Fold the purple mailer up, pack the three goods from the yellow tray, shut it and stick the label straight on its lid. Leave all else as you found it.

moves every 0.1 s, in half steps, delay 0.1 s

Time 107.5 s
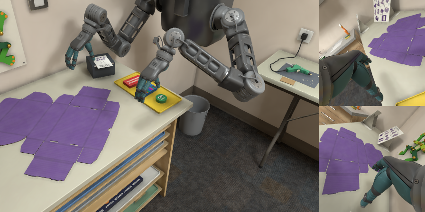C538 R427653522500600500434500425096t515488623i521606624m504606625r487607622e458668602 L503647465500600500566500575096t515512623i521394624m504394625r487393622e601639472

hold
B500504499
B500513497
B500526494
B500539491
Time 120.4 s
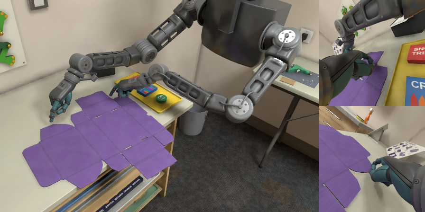C538 R420680463489598484453481414000t533578594i529609622m505541564r490538559e495651559 L479681493473596498596527505000t533422595i529395623m506460564r490463559e597656451

R588498495505454498500 L602502459500478504500e589524468
R583494492505454498500 L598502457498478503500i500498499e589522472
R581492491505454498500 L595502457498478503500e589516477
R584494490506456497500 L595502457498478503500e591512481
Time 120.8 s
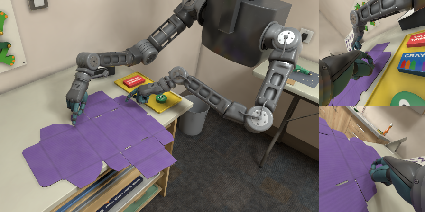C538 R438679462494599486483485403000t533578594i529610622m505541564r490538559e496654561 L500681485471595493593530520000t533422595i529390622m506460564r490463559e616660445

R586496487508456498500 L597502458500478504500e592508483
R586496482507456499500 L597502458500478504500e594502484
R584496481505454498500 L596504456498478503500e593496486
R585494479506454497500 L594502456497478505500e594488489
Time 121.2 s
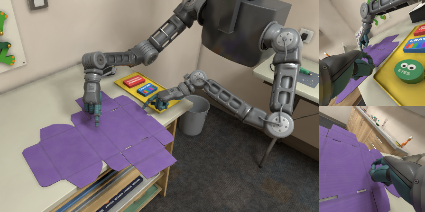C538 R454679460498599489510490401000t533578594i529610622m505541564r490538559e497655560 L517681477469594489589533532000t533422595i529390621m506460564r490463559e631661442

R574508482505460498500e495488488 L593502458497478505500e594482489
R557530484503472499500e496494495 L594502456498478503500e593474490
R532546495503484499500 L574502466499482502500e573476493
R516540500 L538502485
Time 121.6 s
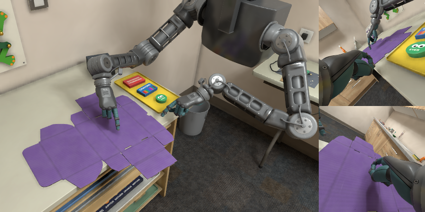C538 R470682456502600493538493408000t533578594i529610622m505541564r490538559e498654557 L539682467468593482581537546000t533422595i529390621m506460564r490463559e654656439

R502532504
R497528505
R500530509
Ri497496501 L503502499500500500500
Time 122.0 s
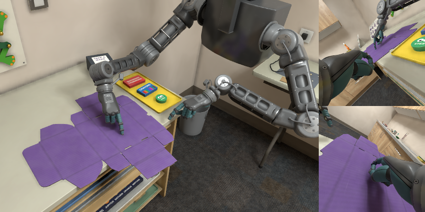C538 R471686457503600491539491409000t533578594i531614620m505541564r490538559e499655559 L541682466468593481579537548000t533422595i529390621m506460564r490463559e655655439

Ri497494502
L503500499
R503520502i497492503
Ri497491504
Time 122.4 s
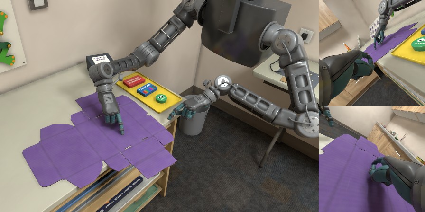C538 R471687457504599490539489409000t533578594i530615619m505541564r490538559e499656559 L541682466468593481579538548000t533422595i529390621m506460564r490463559e655655439

Ri497490504
Ri497490504
Ri497489505
Ri497489505 L504500500
Ri497490504
Ri496488504
Ri496487505
hold
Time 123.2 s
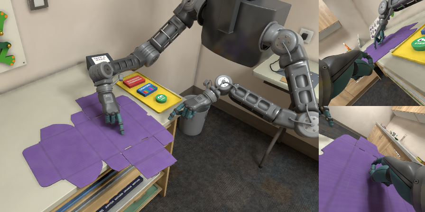C538 R471686457504599490539489409000t533578594i529613620m505541564r490538559e499656559 L542682465468593481579538548000t533422595i529390621m506460564r490463559e655655439

Ri497486505 L502506501
L505530498500502500500
L507556495
Ri496485505 L506568494498502503500
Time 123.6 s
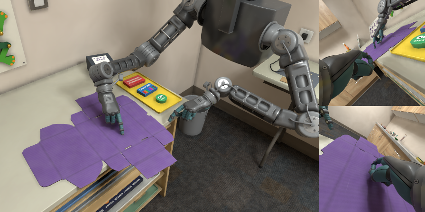C538 R471686456504599489540488409000t533578594i529612620m505541564r490538559e499656559 L542687465468593481580538547000t533422595i529390621m506460564r490463559e657655440

L498566496496502507500
Ri496485505 L488554493
Ri497484504 L478538485497500505500e486508504
L471518479
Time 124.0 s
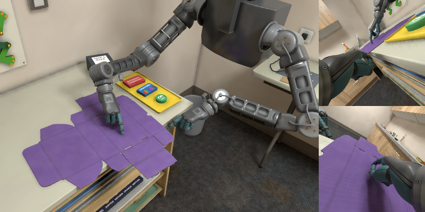C538 R471686456505599489540488409000t533578594i529612621m505541564r490538559e499656559 L540698463464591479579541546000t533422595i529390621m506460564r490463559e659657443

L472502477
Ri497484505 L479478484
L489460491
Ri496483505 L491448495
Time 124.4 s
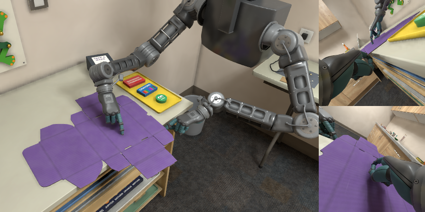C538 R471686456505599489539488409000t533578594i529612621m505541564r490538559e499656559 L535695459463591479578542546000t533422595i529392622m506460564r490463559e655657441

L490444494
Ri497482505 L491440488501500498500
L490440481502500497500
Ri497482505 L481446477503502495500e474476474
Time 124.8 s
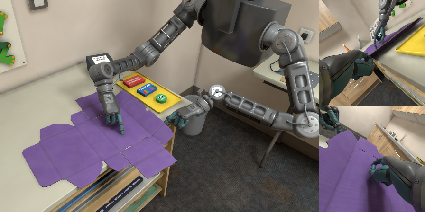C538 R471686456505599489539488409000t533578594i528611621m505541564r490538559e499656559 L533685457465591480579540546000t533422595i529394623m506460564r490463559e652655438

Ri497481505 L468452480504504493500i499494498
L458458476507504488500
Ri498481505 L453464473508504486500i500494497
L452474468509504484500i501494497
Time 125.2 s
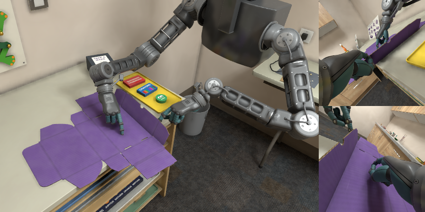C538 R472686456505599489539488409000t533578594i528611621m505541564r490538559e499656559 L526677452472595484583532545000t533422595i527396623m506460564r490463559e643651433

L451488465510506483500i502492497
L453502464510506483500i502491496
Ri498481505 L462506469509504484500i503490496
L501486494506506490500i503490496
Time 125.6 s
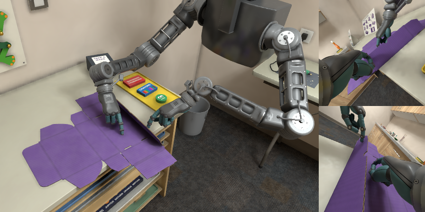C538 R471686456505599489539488409000t533578594i529610621m505541564r490538559e499656559 L518676445483598492588519544000t533422595i528394622m506460564r490463559e633648431

L543462517504508493500i502491497e524472482
L575454526503508495500i501493498e551466478
L585458521504506493500i500493498
L587480505503506490500
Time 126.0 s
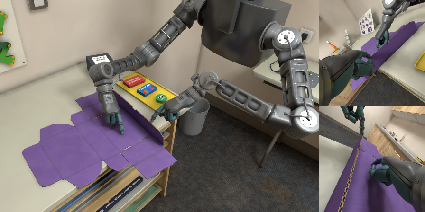C538 R471686456505599489539488409000t533578594i529610621m505541564r490538559e499656559 L530667449486599494591515539000t533422595i530383618m506460564r490463559e642642428

L582506493504504489500i499504502
L561544477503502490500
Ri497481505 L536564470504500493500i499505502
L516552479503500495500i499504501
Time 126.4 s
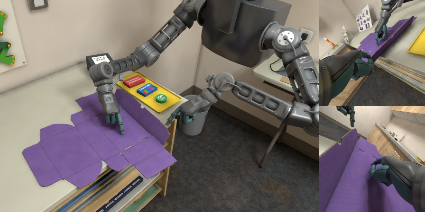C538 R471686456505599489539488409000t533578594i529610621m505541564r490538559e499656559 L542674445492600497592508538000t533422595i529387620m506460564r490463559e655638427

hold
L502504501
Ri497480505
hold
hold
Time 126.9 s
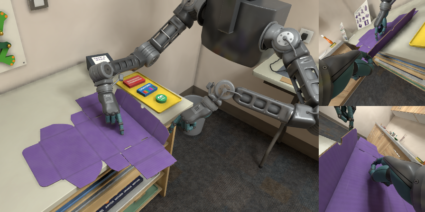C538 R471686456505599489539488409000t533578594i529610621m505541564r490538559e499656559 L543676444493600497592507538000t533422595i529390621m506460564r490463559e656638428

hold
L502500504
L502500505
hold
L502502505
hold
Ri496481505
L499504502
L493510496
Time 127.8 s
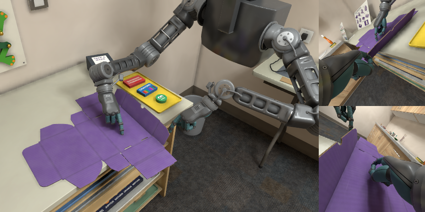C538 R471686456505599489539488409000t533578594i529610621m505541564r490538559e499656559 L543676444493600497592507538000t533422595i529390621m506460564r490463559e656638428

L484516488500502500500
L476504477500506500500
L469488469500512500500
Ri497480505 L464478466500516500500
